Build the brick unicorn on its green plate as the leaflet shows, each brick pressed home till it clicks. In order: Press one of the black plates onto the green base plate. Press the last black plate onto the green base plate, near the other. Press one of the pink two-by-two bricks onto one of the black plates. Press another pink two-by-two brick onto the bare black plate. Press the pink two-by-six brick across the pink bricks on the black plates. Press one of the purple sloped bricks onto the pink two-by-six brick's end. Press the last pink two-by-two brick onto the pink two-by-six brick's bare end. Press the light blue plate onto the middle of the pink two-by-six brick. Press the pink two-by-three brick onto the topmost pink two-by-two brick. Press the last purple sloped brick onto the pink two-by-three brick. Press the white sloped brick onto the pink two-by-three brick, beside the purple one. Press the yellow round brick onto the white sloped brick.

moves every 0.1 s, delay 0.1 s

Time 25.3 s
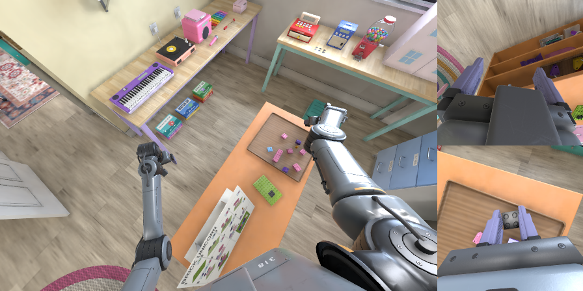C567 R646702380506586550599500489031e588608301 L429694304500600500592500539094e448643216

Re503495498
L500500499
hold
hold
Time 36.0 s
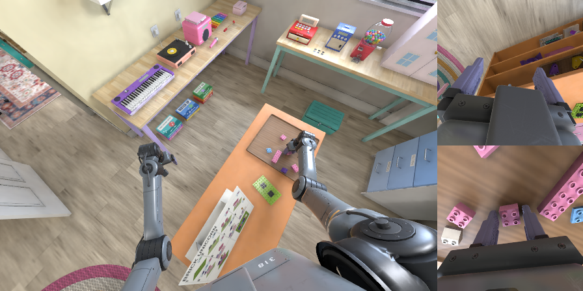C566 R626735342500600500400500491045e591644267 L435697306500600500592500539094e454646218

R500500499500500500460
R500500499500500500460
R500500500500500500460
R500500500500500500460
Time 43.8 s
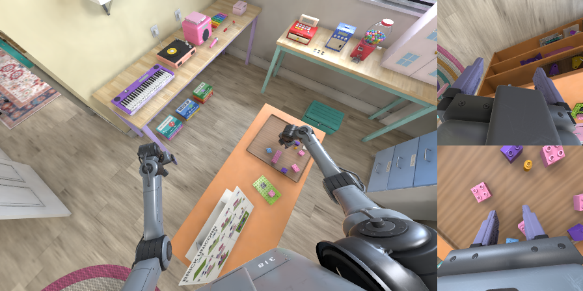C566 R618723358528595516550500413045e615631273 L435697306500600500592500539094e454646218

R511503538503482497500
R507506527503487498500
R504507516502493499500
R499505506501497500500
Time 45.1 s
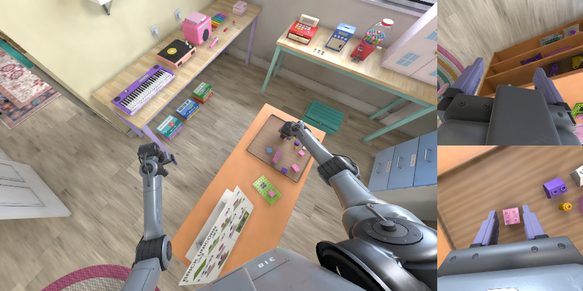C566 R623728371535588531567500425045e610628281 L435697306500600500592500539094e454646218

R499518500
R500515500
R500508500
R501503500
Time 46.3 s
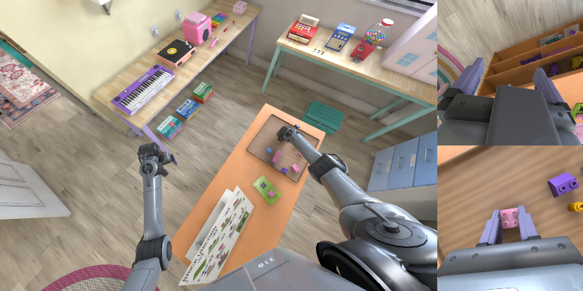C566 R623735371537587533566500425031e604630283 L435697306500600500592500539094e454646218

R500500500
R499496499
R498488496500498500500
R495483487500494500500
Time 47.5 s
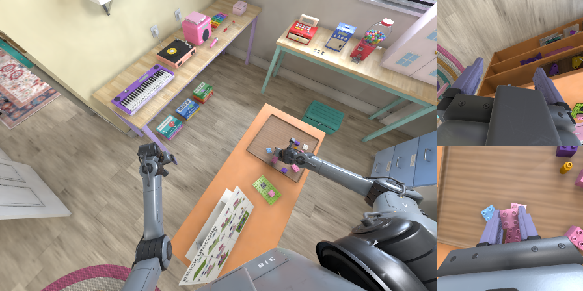C566 R602726335509587549598500482031e640616258 L435697306500600500592500539094e454646218

R472501452500473500500
R472501452500473501500
R472501452500474501500
R472501451500474500500
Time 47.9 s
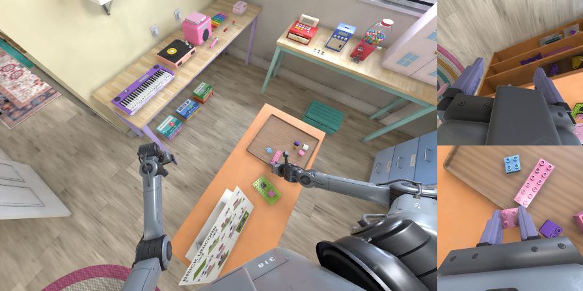C566 R590726313488587548597500523031e645609255 L435697306500600500592500539094e454646218

R472502451500474500500
R474504454500475500500
R478506459500479500500
R483508469500485501500
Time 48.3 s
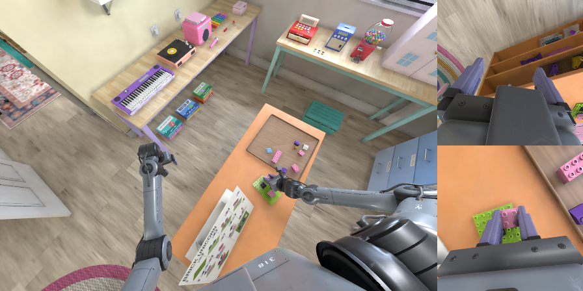C566 R578728293472587541582500557031e646609253 L435697306500600500592500539094e454646218

R490510481500492501500
R496509491500496500500
R498504497
hold
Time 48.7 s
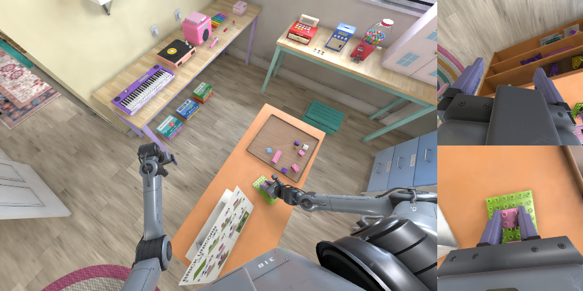C566 R575731287468586539577500564031e645611251 L435697306500600500592500539094e454646218

hold
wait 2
R501501500
R501502501
R500503500
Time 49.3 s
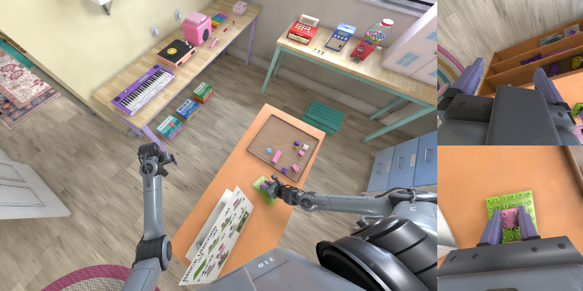C566 R576731287468587539577500564031e645612251 L435697306500600500592500539094e454646218

R500504500
R500507500
R500509500
R500508500
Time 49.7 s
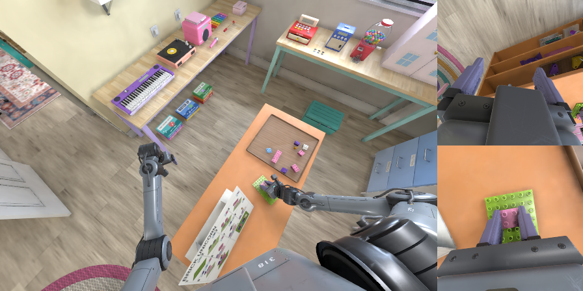C566 R575733287468586539577500564031e644613251 L435697306500600500592500539094e454646218

R500506500
R500504500
R500502500
hold
hold
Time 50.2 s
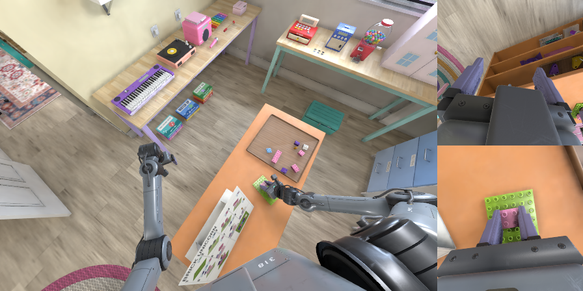C566 R576733287468586539577500564031e644613251 L435697306500600500592500539094e454646218

R500500500500500500500
hold
hold
hold
R500500500500500500514
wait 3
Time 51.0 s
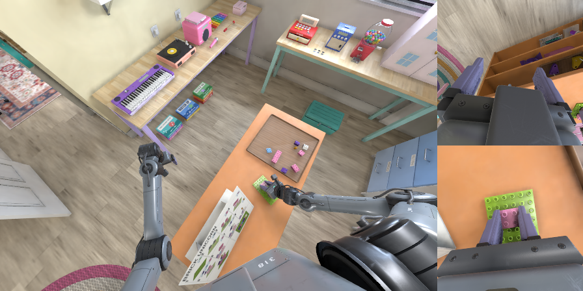C566 R576733287468586539577500564043e644613251 L435697306500600500592500539094e454646218

hold
hold
R500497500
R500488500
R502481503499502499500
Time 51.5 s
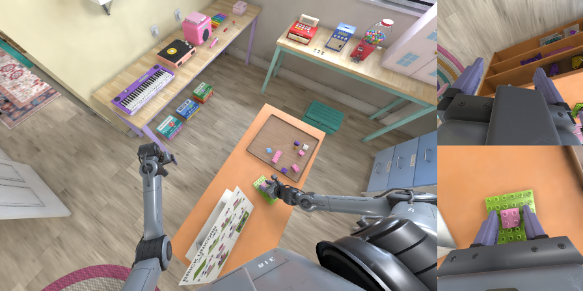C566 R575731287468586539577500564045e645611252 L435697306500600500592500539094e454646218

R506479509498506498500
R510482516496511497500
R517489527493519496500
R523495535491526496500
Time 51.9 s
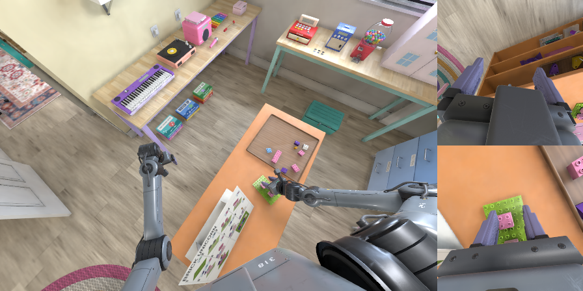C566 R580723295479590538587500549045e648605256 L435697306500600500592500539094e454646218

R525499539489529496500
R525502539488530496500
R525503539488530498500
R525503538487530500500
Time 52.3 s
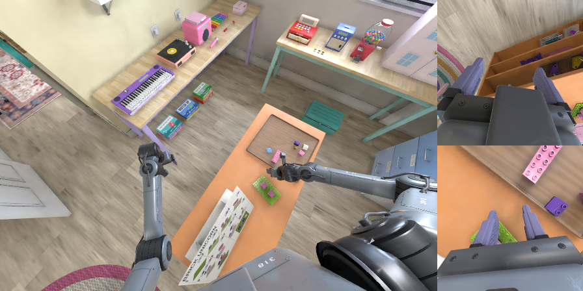C566 R591724312498596527600501506045e644607261 L435697306500600500592500539094e454646218

R524504537487531501500
R521504535488531502500
R518505531488529503500
R515505525489526504500
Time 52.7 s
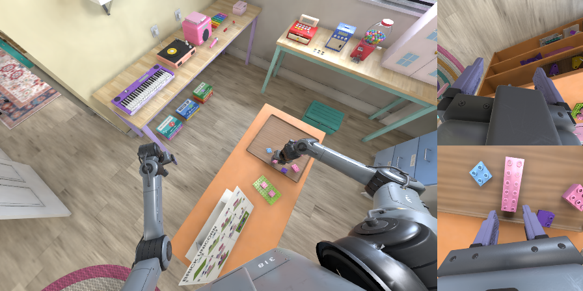C566 R601725328503600508592501460045e634617269 L435697306500600500592500539094e454646218

R511504519492519503500
R507504512496511502500
R503502505
hold
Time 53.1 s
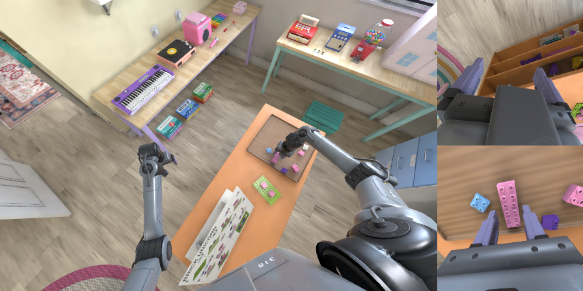C566 R604727334499600500582501443045e628620274 L435697306500600500592500539094e454646218

hold
hold
R500507500
R500514500
R499517500
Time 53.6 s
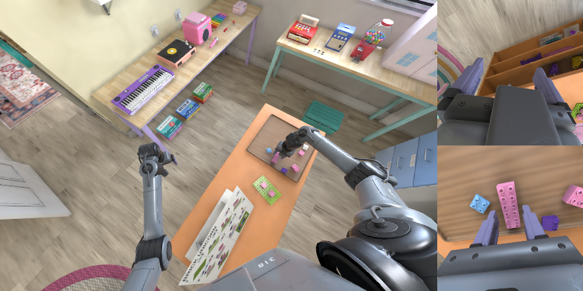C566 R604729334500600500582500443045e626621274 L435697306500600500592500539094e454646218

R500516500
R500512501
R501507500
R501503500
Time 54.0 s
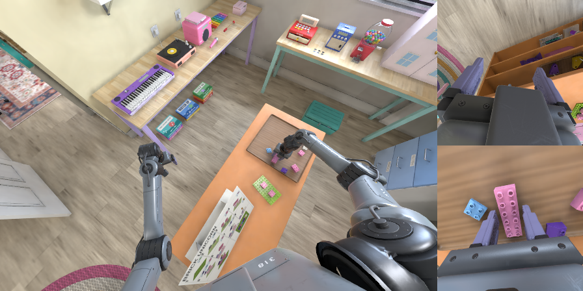C566 R604735334500600500582500443045e623624275 L435697306500600500592500539094e454646218

hold
hold
R499500500500501500460
R500500500499501500460
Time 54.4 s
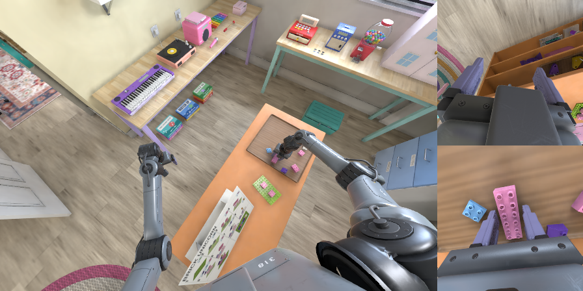C566 R604735334500600500582500443045e623624275 L435697306500600500592500539094e454646218

R500500500499500500460
hold
R500500500500500500465
hold
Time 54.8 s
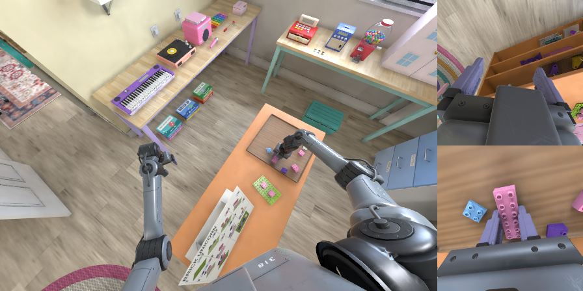C566 R604735334500600500582500443031e622624275 L435697306500600500592500539094e454646218

R500499499
R499492496500497500500
R497485491500493500500
R492482478500485500500
